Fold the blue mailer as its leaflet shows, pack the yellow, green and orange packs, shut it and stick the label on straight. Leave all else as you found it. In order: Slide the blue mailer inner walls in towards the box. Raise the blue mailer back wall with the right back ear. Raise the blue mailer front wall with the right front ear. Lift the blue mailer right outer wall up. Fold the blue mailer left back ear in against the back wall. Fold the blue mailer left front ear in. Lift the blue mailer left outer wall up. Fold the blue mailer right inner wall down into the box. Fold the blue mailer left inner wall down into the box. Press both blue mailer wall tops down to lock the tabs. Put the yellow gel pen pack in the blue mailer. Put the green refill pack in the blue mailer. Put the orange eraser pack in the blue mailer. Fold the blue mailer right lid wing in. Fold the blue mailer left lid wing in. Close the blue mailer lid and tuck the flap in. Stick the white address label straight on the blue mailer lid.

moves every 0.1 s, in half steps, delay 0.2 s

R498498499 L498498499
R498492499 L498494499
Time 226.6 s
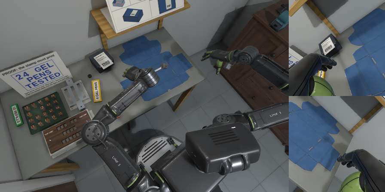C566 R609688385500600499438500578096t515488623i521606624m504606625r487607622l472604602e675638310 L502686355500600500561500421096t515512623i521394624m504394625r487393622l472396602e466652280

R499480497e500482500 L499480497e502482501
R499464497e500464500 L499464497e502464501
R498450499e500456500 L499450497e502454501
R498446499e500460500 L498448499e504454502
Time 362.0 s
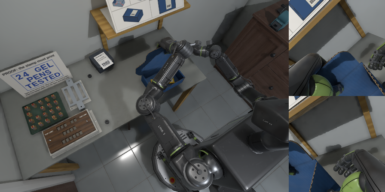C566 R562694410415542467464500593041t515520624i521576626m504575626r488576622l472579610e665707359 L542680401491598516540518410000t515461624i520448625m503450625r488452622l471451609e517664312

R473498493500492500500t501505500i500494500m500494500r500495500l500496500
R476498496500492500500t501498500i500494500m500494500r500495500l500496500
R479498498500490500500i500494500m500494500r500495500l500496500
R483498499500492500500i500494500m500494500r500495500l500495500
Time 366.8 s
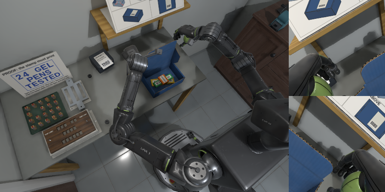C566 R558673411490598514438483576031t515524625i521570625m504570625r488569621l473572609e646670380 L499673380514595527546518413048t515485624i521422626m504422625r488421621l473419609e490669283

R408500440502500501500e418486482 L463530495531494439500
R430500455t500501500i500498500m500498500r500498500l500497500e435488483 L465530496531494439500
R448510464t500504500i500495500m500495500r500495500l500495500 L468530497531492439500
R458524471m500495500l500495500 L471532501530492441500
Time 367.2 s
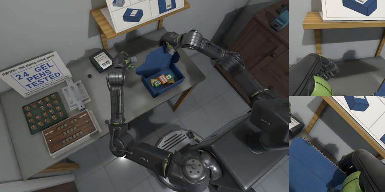C566 R537673398491598515437483576030t515524624i521570625m504569625r488569621l473572609e627666377 L492679380551572547558512419048t515485624i521422626m504422625r488421621l473419609e490683272

R471528481t500503500i500495500m500495500r500495500l500495500 L482534505526492446500
R487522490t500503500i500495500m500495500r500495500l500495500 L498534510522494455500
R499512497t500503500i500495500m500495500r500495500l500495500 L521526516515496471500
Rt500503500i500495500m500495500r500495500l500495500 L540518519507498488500
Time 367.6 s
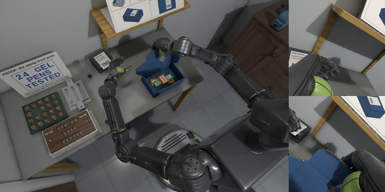C566 R529678393491598515437483576020t515528624i521564625m504563625r488563621l473566609e619667374 L487685381571534562565502424048t515485624i521422626m504422625r488421621l473419609e495696267

Rt500504500i500495500m500495500r500495500l500495500 L536508513
Rt500504500i500495500m500495500r500495500l500495500 L517502505
Rt500504500i500495500m500495500r500495500l500495500
Rt500504500i500494500m500495500r500495500l500495500 L503498499
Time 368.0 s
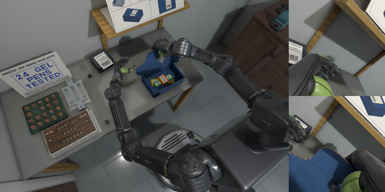C566 R529679393491598515437483576010t515532624i521557626m504556625r488557622l472559609e618669374 L493689385573524565566500425048t515485624i521422626m504422625r488421621l473419609e501703269

Rt500505500l500496500
Rt500502499i500498499m500499499r500494500l500494500
Rt501512496i500494497m500498498
Rt503523490i499488494m500495497r500497500
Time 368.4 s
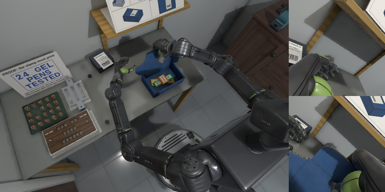C566 R529679393491598515437483576001t515535625i521552626m504551626r488551622l472553609e618669374 L493689385573524564566500425048t515485624i521422626m504422625r488421621l473419609e501703269

Rt504531485i499484492m501493496r501495497
Rt503529486r501494497
Ri500483492m501492496l501499500 L504496500
R504494500t504528486r501495498 L506496501
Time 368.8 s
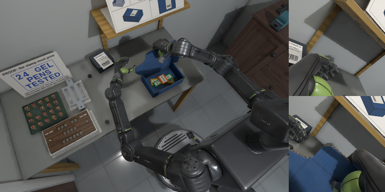C566 R529679393491598515437483576000t515539623i518551625m504550624r487548622l472549609e618669374 L493689385573524564566500425048t515485624i521422626m504422625r488421621l473419609e501703269

hold
Rl500499499
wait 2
R502500501 L515496500500502500500
R502504501 L529496499500504500500
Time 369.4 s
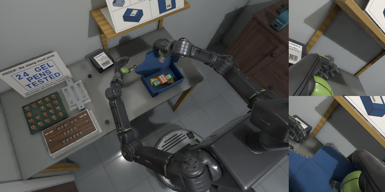C566 R529679393491598515437483576000t516538623i521551625m505549624r487547622l473548609e619668374 L494689385573524564566500425048t515485624i521422626m504422625r488421621l473419609e501703269

R502508501 L533498488t500500501
R500508500 L532498477
L532498472t501501501e496508468
Rt502529486i498484492r501494497l502500500 L534498478t501503500
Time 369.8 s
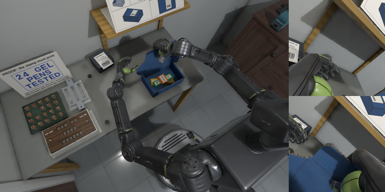C566 R529680394491598515437482576000t516538623i521551625m505549624r487547622l473548608e619669374 L498688384574524563565500424047t514483624i521422626m504422625r488421621l473419609e501704268

R500510500 L538498484
L543498492t501507500
L545496502t501509500
L544496508t501499501i500505500m500505500r500505500l500506500
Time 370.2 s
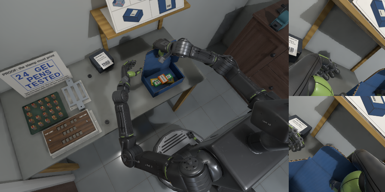C566 R529680394491598515437482575000t516538623i521551625m505549624r487547622l473549609e619669374 L503688380574524563565500424043t515479624i521422626m504422625r488421621l473419609e501706262

L541498516500504500500t500497500
L539500521500508500500i500505500m500505500r500505500l500506500
L534500523500510500500t500496500i500506500m500505500r500505500l500506500
Rt502528487r502493497l499500500 L525498524500510500500i500506500m500505500r500505500l500505500
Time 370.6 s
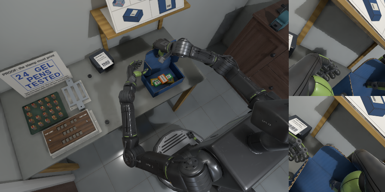C566 R529680394491598515437482575000t516538623i521551625m505549624r487547622l474549609e619669374 L512688380574524563565500424040t515480624i521424626m504425625r488424622l473423609e503708263

L517498521500508500500t501502500i500506500m500505500r500505500l500505500
L515496520500508500500i500506500m500505500r500505500l500505500
L513498516500508500500i500506500m500505500r500505500l500505500
L509498515500508500500i500506500m500505500r500505500l500505500
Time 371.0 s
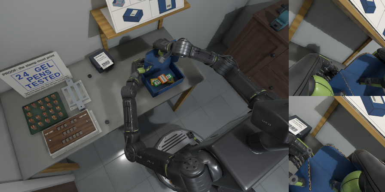C566 R529680394491598515437482575000t516538623i521551625m505549624r487547622l473549609e619669374 L518688385579524557558500419029t514476624i521432626m504432625r488431622l472430609e505707269

L506498511500508500500i500506500m500505500r500505500l500505500
Rt501528487i499485493r503493496l501499500 L504498511500506500500i500506500m500506500r500505500l500505500
L504498506499504502500i500506500m500506500r500505500l500505500
L506498502499504502500i500506499m500506499r500505500l500505500
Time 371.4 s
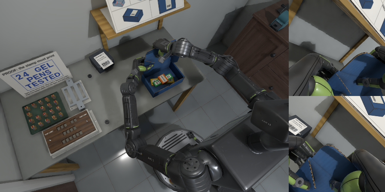C566 R529680394491598515437482575000t516538623i521551625m505549624r487547622l473549609e619669374 L520688388582524551553500415026t515480624i521440626m504438626r488437622l472437609e505705273

Li500506499m500506499r500505500l500505500
Ri502484493r500494496l500498499 L505498498t500499500i500501500m500505500r500505500l500505500
Lt500496500i500501499m500499500r500507500l500506500
Lt501483497i499508497m500502498
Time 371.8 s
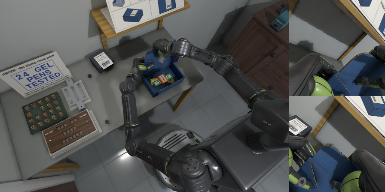C566 R528680394490598515437482575000t515538623i517551624m505549624r489548622l473549609e619669374 L520688389584524549551500414020t515480624i521446626m504445625r488443622l472443609e505704274

Ri497486493 L505498498t503471492i499515494m500506496r500504498
Lt504466488i499519491m501509495r501507497l502503499
Lt503477491m501508496r501507497l502503499
Rt499530486i492488494 Lt503476491i499521491m501511496
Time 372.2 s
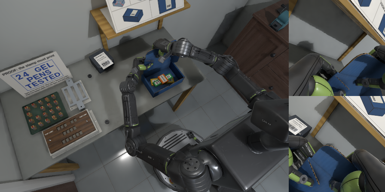C566 R529680394490598515437482576000t517537624i525550625m505549624r487547621l474548608e619669374 L520688389583525549551500414006t515468623i521448625m504447624r487448622l472448609e505704274

R499508497t499523491i493489495m500496498r501496498 Li500521491
R500500500t500508498i500497499m500498499r501498499 Lt503475490i500522491m500511496r502507497l501502499
R502492501t502498500i507500500m500501500r500501500l501501500 Ll501502499
R500492500t501497500i506502500m500503500r500503500l501503500
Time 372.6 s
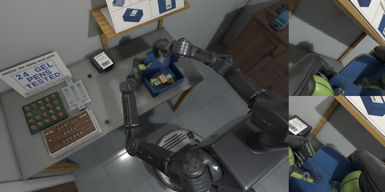C566 R529680393491598515437482576000t516537623i520550625m505549624r487547621l473548609e619669374 L520688389583525549551501414003t515467623i520449625m505449625r487449622l472450609e505704274

Rt501496499i505506500m500505499r500504500l501503500
Rt500489500i502515501m500515501r499518500l499520501
R501494498500502500500t499489500i498515501m500513501r500517501l499518501
R497472497496504498500t499494500i495510500m499511501r500511500
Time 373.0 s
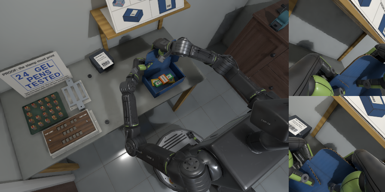C566 R528679394491598515437483576005t516532624i528552625m505552624r487550621l474550608e618668374 L521688388584524549551500414003t516469623i521451625m505451625r488451621l473451608e505705274

R490448493493508497500t499501500i494504500r501505500l500505499
R485430489491510496500
R482424490488510497500t499503500i497500500
R479428504489510495500l500501500
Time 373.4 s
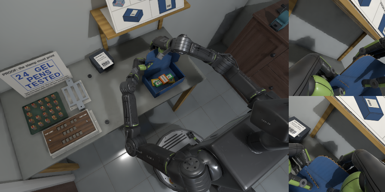C566 R527673393493599513439486578028t516523624i524567625m504566625r487566621l472568609e615664373 L521688388584524549551500414003t516469623i521452625m505451625r488452621l473451608e505705274

R475442517490508493500
R472476529490504493500e465434474
R473508538491500496500t500496500i500504500m500505500r500504500l500504500e478452480
R485528529494500498500e495482491
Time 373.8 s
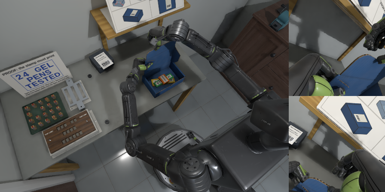C566 R522659394497600505445495583026t515526624i521567625m504567625r488568621l472570609e604650367 L521688388584524549551500414003t516469623i521452625m505451625r488452621l473451608e505705274

R499536508t500494500i500506500m500506500r500506500l500506500e510504507
R512526492t500492500i500508500m500508500r500508500l500508500e519512517 L503498499495500496500
R520510478 L503498499490500493500
R522504470 L503498499488500493500t501472489i498518491l500499501
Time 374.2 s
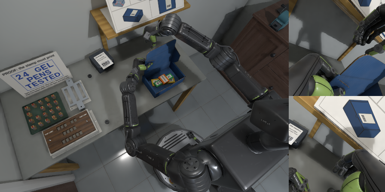C566 R518664399501600500445501583035t515522624i521572625m504572625r488572621l472574609e602644365 L521688388584524549551500414003t516469623i521452625m505451625r488452621l473451608e505705274

R522510468t500496501 L500498500488500493500
R521516472t500495501 L499498502488500493500t503469488i498515493
R517524475500500500500t500494501 L498498504488498493500m500507496l501502499
R516532479 Lt505468487i499512494m500506496
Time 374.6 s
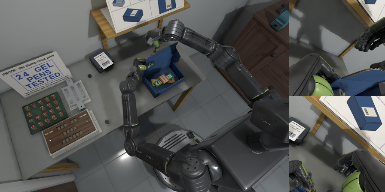C566 R522665394500600500445500583045t515519624i521578626m504578625r488578621l472580609e607647369 L521688388585523547550492414003t514471624i521454624m505452624r488451621l473450609e504703274

R512538481t500490500 L498498504t505467487i499510495
R509540489t500489500 Ll500502499
R504542495t500487500 Lt506466486i500510495m501505497
R502542501t500488501 Li501511494
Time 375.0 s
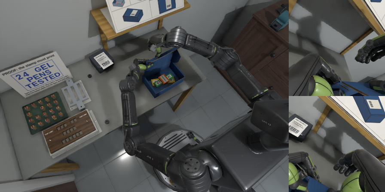C566 R525670389499600500445499584042t515522624i521578626m504579625r488579621l472581609e610652371 L521688388586523546550485415004t513473624i519456623m504453624r488451621l473450609e504702275

R502536501498500499500t500497501i500497500m500497501r500497500l500497500 Lt505474492i501509496m500504498r500504498
R503528499492500494500t500504500m500499500 Lt501491498i499503498m499502499r500501499l500501500
R503518499487500490500t501518498i500493499m500497500 L503498499t499502500i499500500m500499500r500499500l500499500
Rt502527495i499489498m500495499 L506498492t500504500i499498500m500497500r500497500l500498500
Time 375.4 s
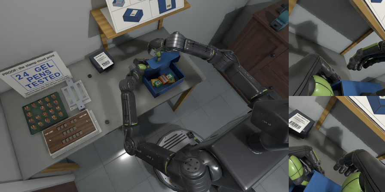C566 R525677389500600499445501583050t515513624i521577626m504578625r488578621l472580609e611656372 L521688388586523546550485415004t513472624i519455624m505452624r488450622l473449609e504702275

R502504501496500498500t502524495i499490498m500495499 L511500485497500501500t500505500i499496500m500495500r500496500l500496500
Rt500496501i500505501m500501501 L513510486496496505500t501502500i500488501m500492499r500492500l499489500
R501502503502500501500t500491501m500503501 L513520490495494511500t503503500i501485499m500489500r500488499l500484500
Rt500490501 L512532492495500515500t503503500i503482499m500487499r501490499l500487499
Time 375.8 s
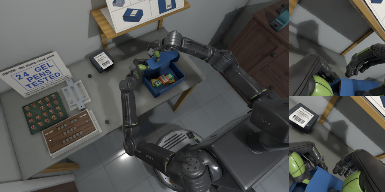C566 R526679388505600492445509583029t515525623i520566624m504573624r488576621l472578609e609656371 L521688387585523547551485415012t512476624i517449625m504447625r488446622l473446609e503702274

Rt500494500 L507534494497510516500t502504500i503489500m500488500r500490499l500491499
L503532493498524514500t501506500i502493501m500491501r500492500l500494500
L500526491499536513500t501510500i501494501m500492501r499491501l500492500
Rt501501501 L498520488502544512500t501513500i500491501m500491501r500490501l500490500
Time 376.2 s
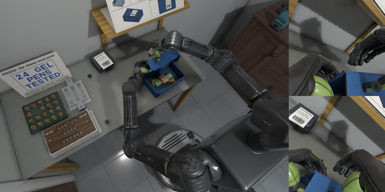C566 R525679388505600492445509583044t515516624i521575625m504576626r488576621l472578609e609656371 L522694386583531546552487416032t515480624i519433624m504434624r488434621l473431609e503703272

Rt501502501 L495518487502548512500t500511499l500493500
Rt501503501 L493518486503552512500t499515499i500485500m500485500r500486500l500488500
Rt501504500 L493524482504550515500t499504500i500492500m500492500r500493500l500493500
Rt501505500 L495538476507538518500t499511500i500484499m500484499r500484500l500489497
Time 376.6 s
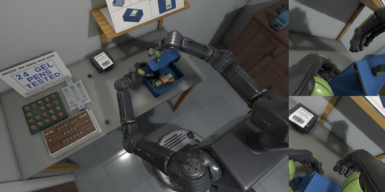C566 R525679388505600492445509583047t514514625i521575625m504576626r488576621l472578609e609656371 L522701382590540518524490403057t516494624i521422626m504422625r488421622l473419609e502698279

Rt501506500 L497552472509522524500t500505501i500491500m500492500r500491500l500492497
L501562477510510526500t500510499i500483498m500483500r500486499l499485494
Rt501506500 L503562482509502526500i500488498r500491499
Rt502505499 L507540490506500516500r500492500
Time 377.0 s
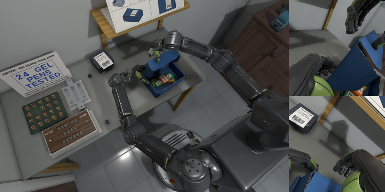C566 R525679388505600492445509583045t515515625i521575625m504576626r488576621l472578609e609656371 L520710377586551495497496400087t515507624i521403625m504406625r488405622l473406607e503694285

Rt502505499 Li500498499r500495500
Li500501500
hold
Rt501502500 Li501500500
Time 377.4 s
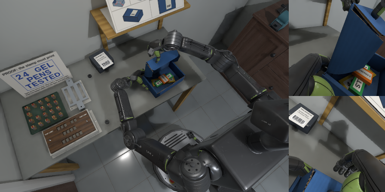C566 R525679388505600492445509583042t515519624i521575625m504576626r488576621l472578609e609656371 L520719374579561497496500400096t515512623i521391623m504394625r487395622l472396602e503698281

Li501500500
Rt501501500
R511508485504494502500 L503498497
R523512466507488505500 L505498493i500501500
R531520459510490507500t501500500e541526520
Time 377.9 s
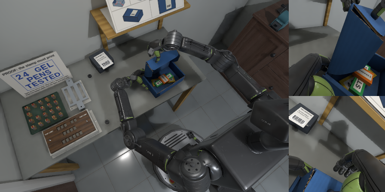C566 R525679388505600492445509583041t515520624i521575625m504576626r488576621l472578609e609656371 L520719374579561497496500400096t515512623i521393624m504394625r487393622l472396602e503698281

R532524462512496507500m500499500e539526517
R529530464511500509500
R528534466513500510500t500499501i500498500m500497500r500498500l500498500 Li501501501
R528536466520500513500t500504500i500497499m500499499r500494500l500494500
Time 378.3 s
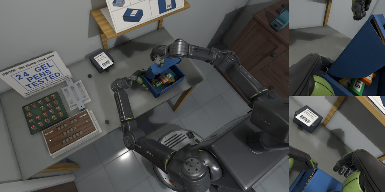C566 R531682381501600499440501580041t516520624i521575625m504576626r488576621l472578609e617660374 L520719374579561497496500400096t515512623i520393624m504394625r487393622l472396602e503698281

R527538468527500518500t500508499i500496499m500499499 Li501502501
R526538470532500522500 Li501504502
R525540474533500525500i500499500
R520534478528502521500 Li501506502
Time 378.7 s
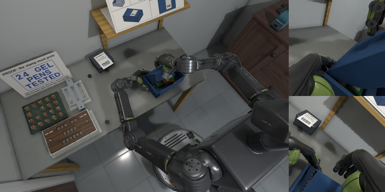C566 R536687373490599513440483578041t515517624i521572625m504573625r488571621l472573609e624668376 L520719374579561497496500400096t515512623i521391623m504394625r487393622l472396602e503698281

R513528486521502516500
R508524492517500512500 Li502506502
R509522493515500511500 Li502507502
R509520493515502511500
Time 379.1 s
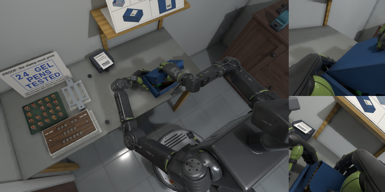C566 R539693369475591532445460573037t515520623i521572625m504573625r488570621l472572609e629675376 L520719374579561497496500400096t515512623i521392623m504394625r487393622l472396602e503698281

R507520494515502511500t500505500i500499500e510514498 Li501508503
R506520496516500509500 Li501509503
R506520496516500509500
R504514500510500507500 Li501510503
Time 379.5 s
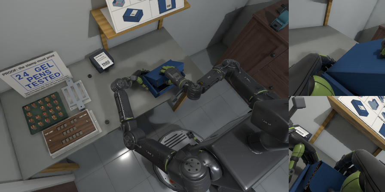C566 R541696367468586541449448569037t515520624i521572625m504573625r488571621l472572609e631679375 L520719374579561497496500400096t515512623i521391623m504394625r487393622l472396602e503698281

R503508503 Li501511503
Li501512503
R499502506502502501500 Li501513504
R499502506 Li501514504
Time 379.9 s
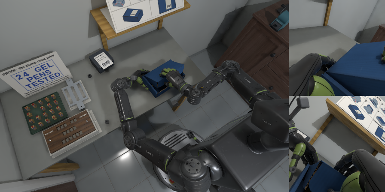C566 R542698366464581546451442565038t515520624i521571625m504573625r488570621l472572609e633681375 L520719374579561497497500400096t515512623i521392623m504394625r487393622l472396602e503698281

Li501516504
R501512503510502507500
R505522498519502512500
R506528496520502513500
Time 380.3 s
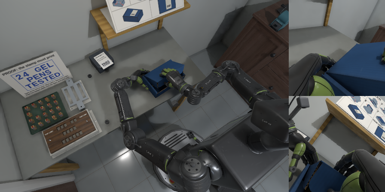C566 R542699366464581546451442565038t515520624i521571625m504573625r488570621l472572609e632681374 L520719374579561498497500400096t515512623i521393624m504394625r487393622l472396602e503698281

R505526498517500512500
R504526500510500507500 Li502514504
R503524503e503508497
R503516503485502489500e498494504
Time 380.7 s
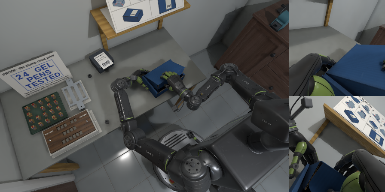C566 R543703364458572555456431558038t515520624i521571625m504573625r488570621l472572609e634686373 L520718374579561498497500400096t515512623i520395624m504394625r487393622l472396602e503698281

R504502502462502473500e492480508 Li502514503
R505496498451502463500t500503500
R505498493450500461500t500500499i500501500m500501500r500501500l500501500
R505506493452498464500t500498500i500503500m500503500r500503500l500503500 Li501508502
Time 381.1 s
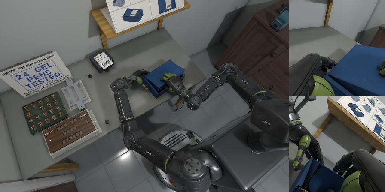C566 R544706363465582546451442566039t515519624i521572625m504573625r488571621l472572609e634685373 L520718374579561498497500400096t515512623i521399626m504394625r487393622l472396602e503698281

R506508492460498472500t501501500i500501500m500501500r500501500l500501500e488488502 L503498497t500497501i500507502m500503500r500503500l500502501
R507516490475500483500t501499500i500502500m500502500r500502500l500503500e494496499 L495480491498494506500t500489502i499498500m500512500r500512500l501508504
R508520492t500495500i500507500m500506500r500510500l500510500 L482456486497482512500t500489501i499494498r500512500
R508524492t500494500i500509500m500507501l501508500 L470430468498470519500t500488500i499492498m500512500r500511500e452484435
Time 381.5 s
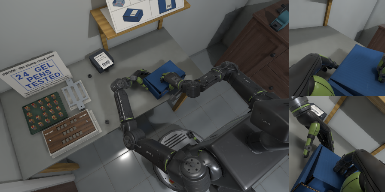C566 R546708361486597518441477578043t515517624i521573625m504575624r488572621l472574609e631682374 L520719374579561497496500400096t515512623i522405627m504394625r487394622l472396602e503698281

R504520495i500509500m500507501l501505500 L466414448498462525500t500496501i499500500m500499500r500502500l500503502e442474414
R501512498m500504501l500503500 L469412430496460533500t500497500i500505500m500504500r500504500l500505502e443464410
Ri500500501l500503500 L476420420496462544500t500498500i500510500l500501501e452456416
R503488503500498500500m500502501 L485434415496466555500t500500499i500508499l500502501e459452428
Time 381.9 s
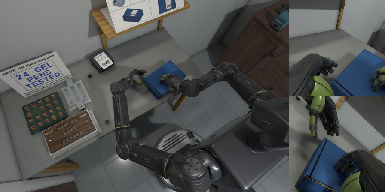C566 R547712359491599511441486579055t515512624i521583625m504582625r488582621l473582609e631684373 L514706368569572511517499401080t515498625i521399626m504408626r488408622l473404606e494695267

R508466506500496500500i500498500 L492444414496472564500t500499499i500501499
R525450524502494501500m500499500 L494456423496478559500t500501500
R547446547502492501500 L496468439495482546500t500487500i500505500m500504499
R566450568499492502500 L501482463497490527500t500498500i500501500m500501500
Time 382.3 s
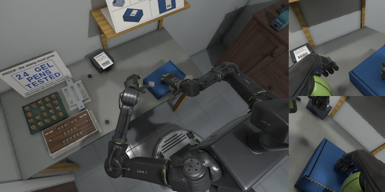C566 R547710360491599511440486578058t515511624i521583626m504585626r488582621l472585609e632683374 L508692350531592523540510409072t515497624i521410626m504410625r488410622l473408608e485685251

R575456578499492502500m500499500e609464519 L502490486497496512500t500491500i500504500m500502500
R578460582502490501500e615462511 Lt500506500i500499500m500498501
R581462581502490501500e614464499 Lm500498500
R581464581502492501500
